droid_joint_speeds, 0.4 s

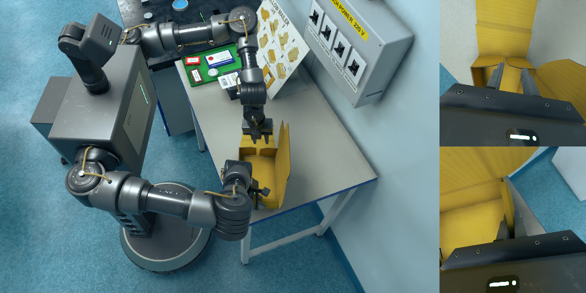R joints 90 12 -127 106 -55 -40 0, 541 -125 920, 51 0 -86, 2 -100 1, 9. L joints 98 14 -116 103 -64 -8 84, 526 114 992, 17 -1 -98, 98 -7 17, 37. Torso joints 849. Base. Camera 484 -594 2121, -9 51 -86, 99 9 -5

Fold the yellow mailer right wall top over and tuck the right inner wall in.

[-0.09, 0.02, 0.03, -0.06, 0.02, -0.06, -0.08, 0.92, 0.09, 0.36, -0.14, 0.24, 0.16, 0.03, -1.23, 0.72, 0.008, 0.000, 0.000, 0.000]
